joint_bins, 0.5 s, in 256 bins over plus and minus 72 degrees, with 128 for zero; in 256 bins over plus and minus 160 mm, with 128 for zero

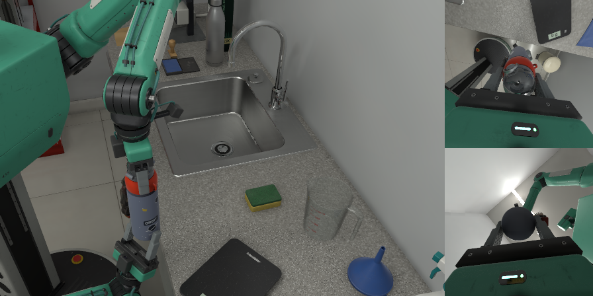R joints 22 20 -60 86 19 75 -158, 474 -1 1059, 11 41 90, -97 26 0, 67. L joints 135 14 -118 107 130 -68 121, 474 1 1229, 1 1 -100, 73 -68 0, 68. Torso joints 737. Camera 912 -531 1911, -32 68 -66, 89 45 4

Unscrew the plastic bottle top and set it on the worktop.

128 128 128 128 128 128 128 132 135 125 122 127 137 132 162 135 128
